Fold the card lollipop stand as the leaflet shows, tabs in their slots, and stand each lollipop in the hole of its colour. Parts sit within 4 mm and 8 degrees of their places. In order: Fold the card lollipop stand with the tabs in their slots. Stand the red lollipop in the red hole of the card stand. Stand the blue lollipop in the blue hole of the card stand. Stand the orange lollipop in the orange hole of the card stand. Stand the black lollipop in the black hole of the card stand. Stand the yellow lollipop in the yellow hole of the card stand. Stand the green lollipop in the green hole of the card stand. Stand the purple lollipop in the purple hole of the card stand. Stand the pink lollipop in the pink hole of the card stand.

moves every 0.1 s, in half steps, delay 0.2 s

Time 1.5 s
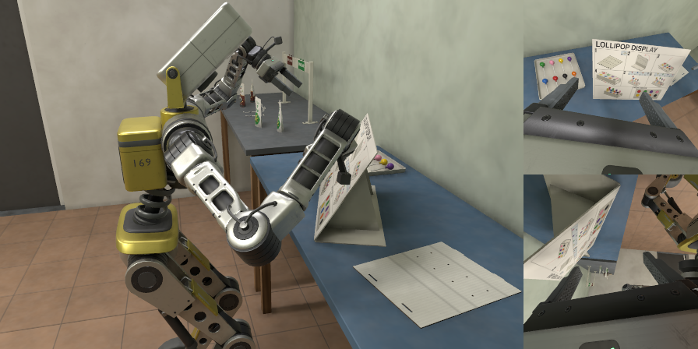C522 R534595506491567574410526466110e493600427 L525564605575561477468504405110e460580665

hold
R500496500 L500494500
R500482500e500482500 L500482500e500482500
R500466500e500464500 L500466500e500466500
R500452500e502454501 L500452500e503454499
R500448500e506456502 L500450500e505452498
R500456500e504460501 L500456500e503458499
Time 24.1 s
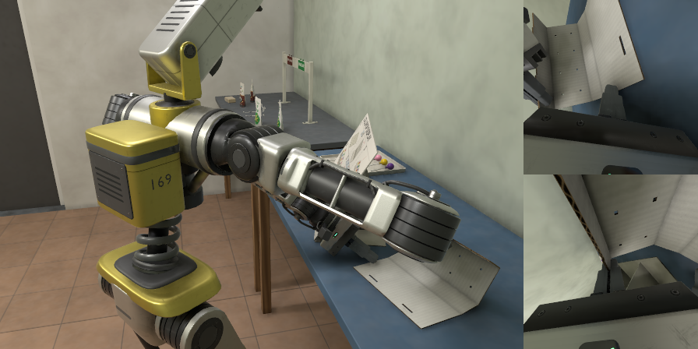C522 R595626492540548579447582477002e553575385 L567650484577553465451585522000e470597543

R531532510511500472500e450604519
R519518505507502481500e464566514
R504494500501502496500e487514499
R492472493496502509500e506474485
R479458487493502519500e510454476
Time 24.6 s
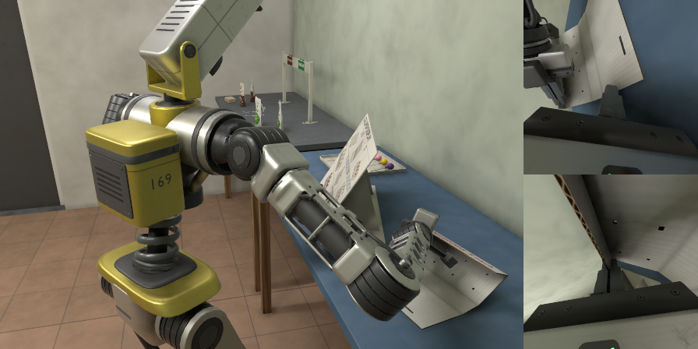C522 R600634494547532582465592485002e542599387 L567650484577553465451585522000e470597543

R469456486491500522500e508448473
R462460483490500524500e508442473
R460468482490500524500e510438476
R462478483492500520500e507442481
R471486486494500515512e503460488
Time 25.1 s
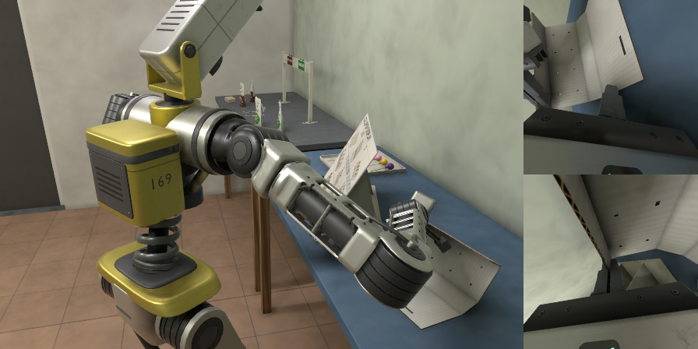C522 R592623491540546579448582478002e545583380 L567650484577553465451585522000e470597543

R486496492496500509500e500480494
Re501494498
hold
R498498499
R487488495
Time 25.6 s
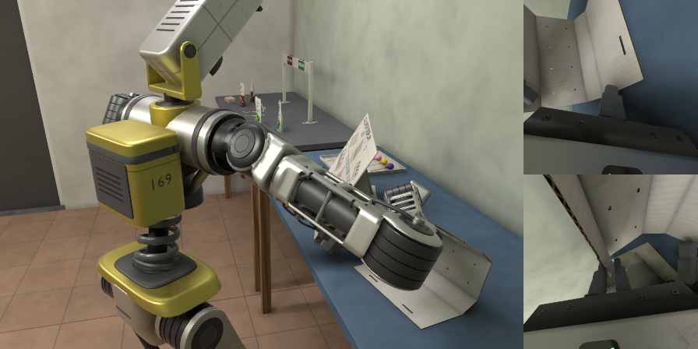C522 R587620488536553577440576476014e545578378 L567650484577553465451585522000e470597543

R476480490500500500508
R472472489
R487462489495500507540
R521448489487504523538
R554442500477506536540
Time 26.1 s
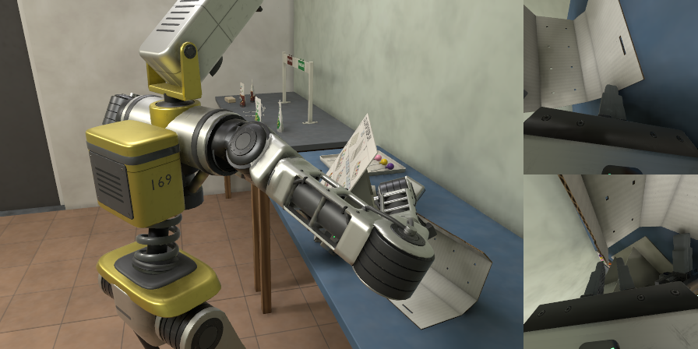C522 R581614486536553577440576475037e541579375 L567650484577553465451585522000e470597543

R574452514472506545540
R577470524468506548520
R562500518468506548500
R543524511469506546500
R531536508471506542500
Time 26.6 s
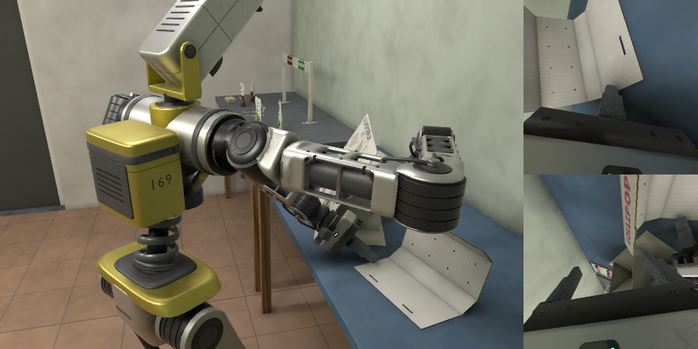C522 R595603487518577562419547465110e557557388 L567650484577553465451585522000e470597543

R523536507475502537500
R514532503485500528500
R508522501493502517500
R504510500497502507500
hold
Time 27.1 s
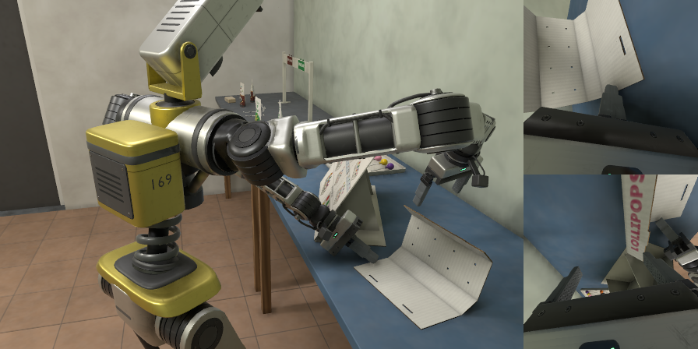C522 R602611490488591540408505461110e567543413 L567650484577553465451585522000e470597543

hold
hold
hold
R504506500
hold
hold
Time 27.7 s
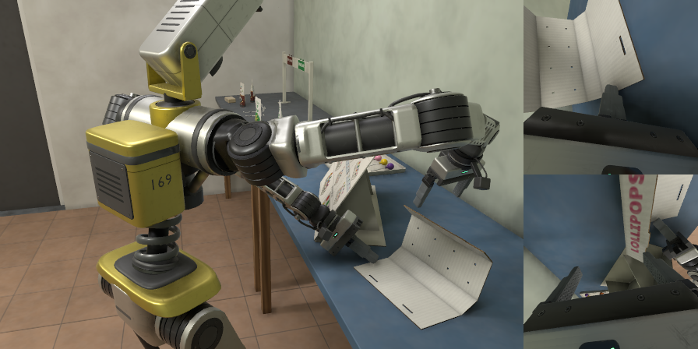C522 R602611490486591540408503461110e567543413 L567650484577553465451585522000e470597543

R504502501
hold
R504504501e500494504
R512524503497500507500e507496531
R519548505493500517500e514506562
R504546501493500519500e510504551
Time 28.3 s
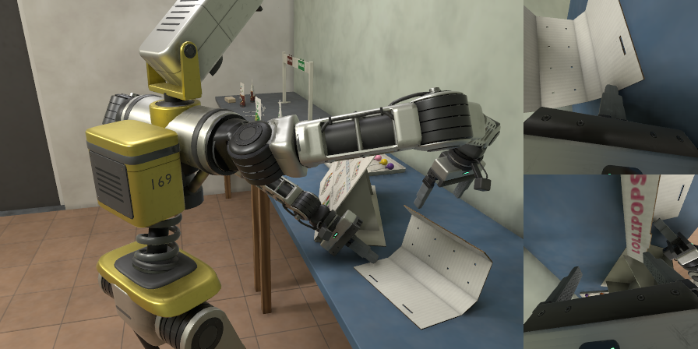C522 R604613490485591539408501461110e568543416 L567650484577553465451585522000e470597543

R478522491495500513500e499490513
R454508480496500509500e492476486
R443512475496500511500
R441522475493500517500
R441530475493500519500
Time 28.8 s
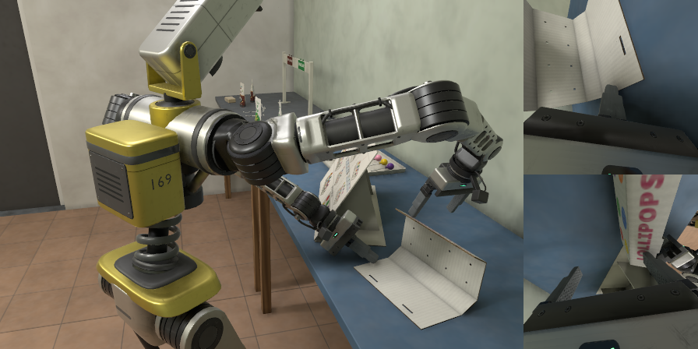C522 R598619487474590535408488462110e568541421 L567650484577553465451585522000e470597543

R445538476492500520500
R450542478492500520500
R454550480490500520500
R458554481491498518500e508514523
R467552485493498519500e508514529
